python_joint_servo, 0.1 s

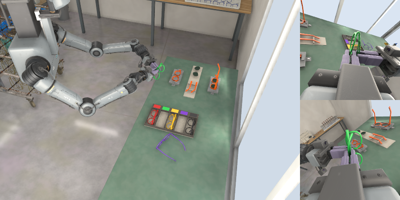R joints 40 7 -19 76 -40 -25 46, 733 -5 205, 70 66 -29, 60 -75 -27, 9. L joints 54 2 -4 47 -61 -18 31, 754 14 196, 49 -82 -29, -76 -57 32, 9. Torso joints 371. Base. Camera 507 -1380 1262, 10 71 -69, 99 -12 2
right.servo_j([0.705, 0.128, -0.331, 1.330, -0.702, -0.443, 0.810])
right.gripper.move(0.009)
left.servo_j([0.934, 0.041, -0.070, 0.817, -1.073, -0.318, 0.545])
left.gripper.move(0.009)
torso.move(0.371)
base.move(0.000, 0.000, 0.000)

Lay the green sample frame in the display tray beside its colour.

right.gripper.move(0.006)
left.servo_j([0.929, 0.046, -0.067, 0.831, -1.082, -0.322, 0.554])
left.gripper.move(0.019)
